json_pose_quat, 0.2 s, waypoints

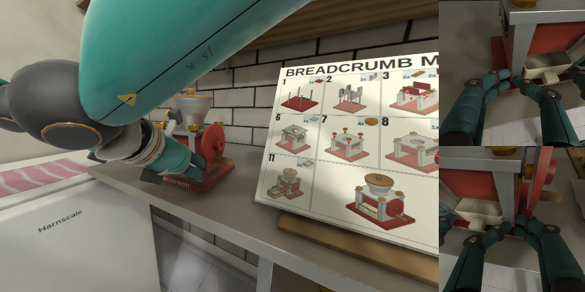R 468 187 50, 81 0 -59, 1 -100 1, 3, tips 0 -9 144, 12 12 147, -12 10 147. L 494 313 49, 74 -33 -59, -40 -91 0, 3, tips 0 10 144, 12 -10 147, -12 -10 147. Base. Head 18 14. Camera 192 29 187, 92 30 -24, 31 -95 0
{"right": {"position": [0.468, 0.187, 0.050], "rotation": [0.001, 0.892, 0.004, 0.452], "gripper": 0.003, "thumb": [0.000, -0.009, 0.144], "index": [0.012, 0.012, 0.147], "middle": [-0.012, 0.010, 0.147]}, "left": {"position": [0.494, 0.313, 0.049], "rotation": [0.095, 0.873, -0.184, 0.442], "gripper": 0.003, "thumb": [0.000, 0.010, 0.144], "index": [0.012, -0.010, 0.147], "middle": [-0.012, -0.010, 0.147]}, "base": [0.000, 0.000, 0.000], "head": [0.316, 0.245]}

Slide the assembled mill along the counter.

{"right": {"position": [0.488, 0.182, 0.050], "rotation": [0.003, 0.891, 0.000, 0.455], "gripper": 0.005, "thumb": [0.000, -0.012, 0.146], "index": [0.012, 0.010, 0.147]}, "left": {"position": [0.516, 0.309, 0.049], "rotation": [0.092, 0.872, -0.182, 0.446], "gripper": 0.005, "thumb": [0.000, 0.012, 0.145], "index": [0.012, -0.011, 0.147]}}
